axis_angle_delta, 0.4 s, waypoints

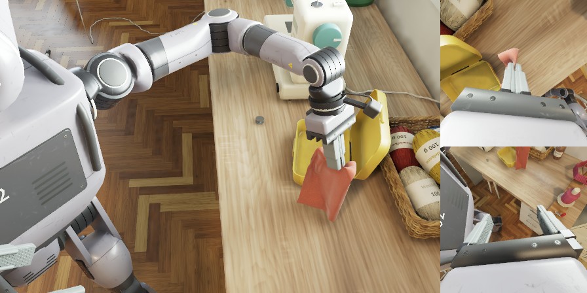R 335 -62 359, 4 78 -63, 99 4 10, 94. L 437 502 187, 34 -3 -94, -7 -100 1, 4. Camera 686 -136 877, -47 53 -71, 75 66 0

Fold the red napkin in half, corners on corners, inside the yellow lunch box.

right position: 0.0 0.0 0.0
left position: -1.3 1.9 0.8; rotation: 0.03 -0.01 1.00 17.9; gripper: 0.5
